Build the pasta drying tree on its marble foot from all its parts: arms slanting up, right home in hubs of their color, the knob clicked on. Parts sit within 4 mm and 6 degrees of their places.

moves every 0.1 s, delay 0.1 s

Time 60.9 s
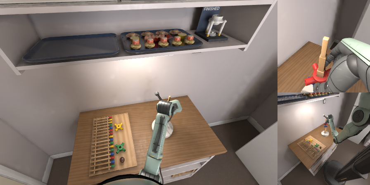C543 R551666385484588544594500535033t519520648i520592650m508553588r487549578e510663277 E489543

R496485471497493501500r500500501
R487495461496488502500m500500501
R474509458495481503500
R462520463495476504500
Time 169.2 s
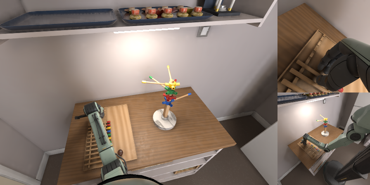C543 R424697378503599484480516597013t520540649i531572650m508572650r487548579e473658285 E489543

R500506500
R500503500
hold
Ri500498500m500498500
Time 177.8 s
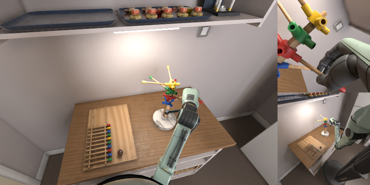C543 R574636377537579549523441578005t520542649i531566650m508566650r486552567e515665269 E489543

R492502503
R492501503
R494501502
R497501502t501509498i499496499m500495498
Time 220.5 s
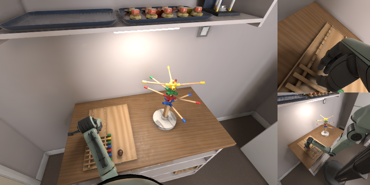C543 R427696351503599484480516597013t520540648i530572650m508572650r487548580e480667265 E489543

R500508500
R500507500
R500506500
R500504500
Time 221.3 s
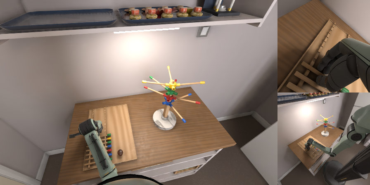C543 R427699351503599485480515597013t519539649i530571650m508572650r487548580e481667264 E489543

Ri500494500m500495500
Ri500494500m500495500
Ri500495500m500495500
Ri500499499m500495500
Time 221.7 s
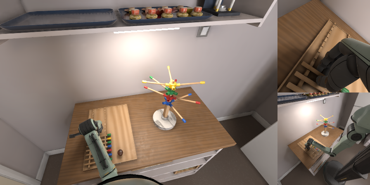C543 R427700351503599485480515597007t519539648i531565651m508566650r487548580e481667264 E489543

Rt500502500i500498499m500500499
Rt500506499i499496499m500499499r500500498
Rt501510497i499494498m499497498r500500496
R500502499t501512497i499493498m499496498
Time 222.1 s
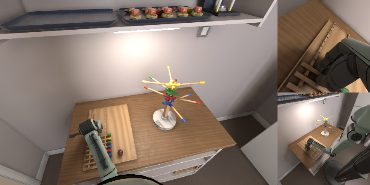C543 R427700351503599485480516597006t519539649i531564651m508565649r487549579e481667264 E489543

Rt501512497i499492498m499495498r500500496
Rr500500497
Rr500500497
Ri498494497r500500497
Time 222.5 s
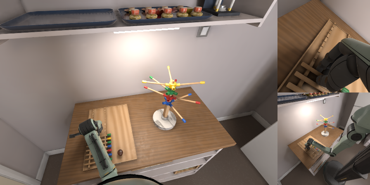C543 R427700351503599485480515597005t519539649i531563651m507564649r487549574e481667264 E489543

hold
Rr500501497
R500499499
R500496499r500501497
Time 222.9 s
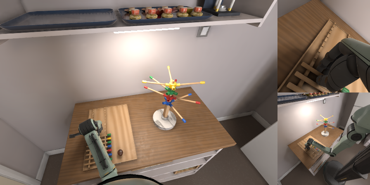C543 R427700351503599485480516597005t519540649i531563650m507564649r487549571e481667264 E489543

R500492500
R501488500m500496498r500501498
R502485500
R505484502501500500500
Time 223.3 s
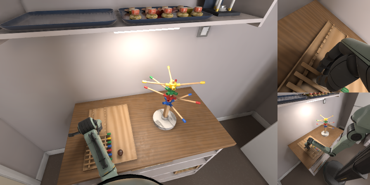C543 R427695351503599485480516597005t519540649i531563650m508565649r487551568e480667265 E489543

R513482504503502499500
R522480506504503498500
R534480507506505498500
R544479509508507497500
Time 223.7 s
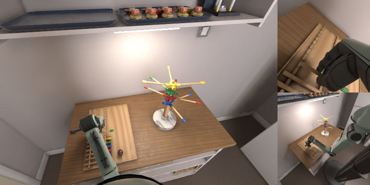C543 R437686353504600491485509598005t519540649i531563650m508565650r487551568e482667264 E489543

R551478509510508496500
R555477510511508495500
R556476509511509495500
R556475508511510495500
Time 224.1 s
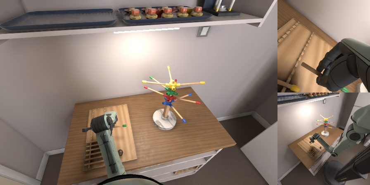C543 R458677358509599505496496600005t519540649i531563650m508565650r487551568e487669261 E489543

R556474507512509495500
R556474507512509494500
R556473506512510494500
R555473505512510494500
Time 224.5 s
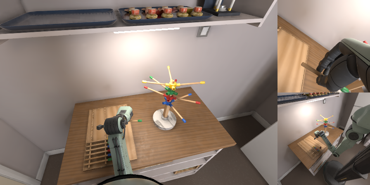C543 R483665361517596520509478597005t519540649i531563650m508565650r487551568e492670256 E489543

R555474503512510493500
R555473502512510493500
R555472501512510493500
R555472500512511492500
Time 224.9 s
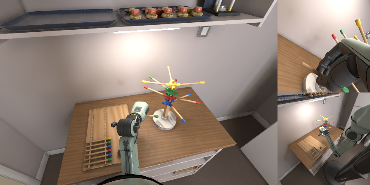C543 R511651363531588535522458588005t519540649i531563650m508565650r487551568e496670252 E489543

R554472498512511492500
R553472498513511492500
R554472498513511492500
R554473497512510492500
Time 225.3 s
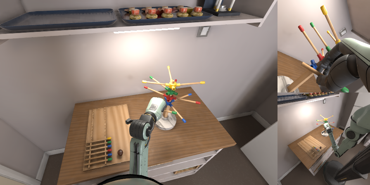C543 R533640362545578543529442576005t519540649i531563650m508565650r487551568e497671250 E489543

R551474497511510492500
R548477498510509492500
R542481499509508493500
R536484499508507494500
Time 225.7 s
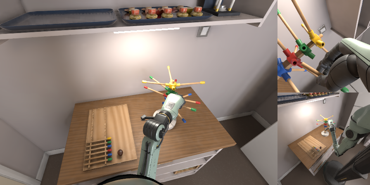C543 R558627361560564547531426560005t519540649i531563650m508565650r487551568e500670252 E489543

R531488502506506495500
R524491506505505496500
R511496513503503497500
R499501516502502498500
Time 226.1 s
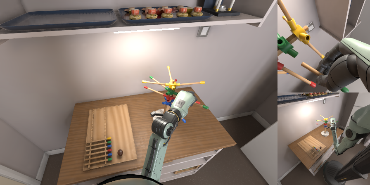C543 R568623364567557547531421552005t519540649i531563650m508565649r487551568e502670256 E489543

R496502511501501499500
hold
hold
R500500499
